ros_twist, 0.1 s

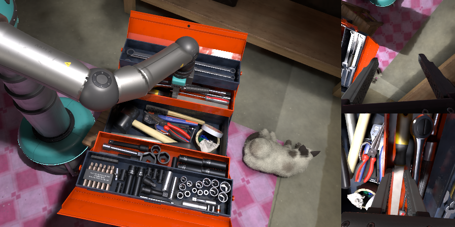R 475 -260 132, -2 2 -100, 50 87 1, 23. L 398 118 442, 0 0 -100, 0 100 0, 80. Camera 228 -680 897, 24 41 -88, 93 -35 9

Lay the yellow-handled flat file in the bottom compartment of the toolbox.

right_twist: {linear: {x: 0.003, y: 0.003, z: -0.005}, angular: {x: 0.00, y: 0.00, z: 0.00}}
right_gripper: {position: 0.023}
left_twist: {linear: {x: 0.000, y: 0.000, z: 0.000}, angular: {x: 0.00, y: 0.00, z: 0.00}}
left_gripper: {position: 0.080}
